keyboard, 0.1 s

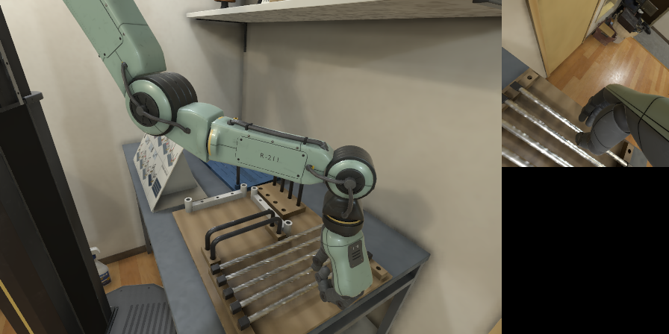R 174 442 362, -26 86 44, 43 51 -74, 21, tips 19 36 148, 30 76 149, 8 77 149, -14 48 79. Base. Camera 524, 2 46 89, 100 -5 0

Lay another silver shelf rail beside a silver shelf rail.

> a1 f5 w1
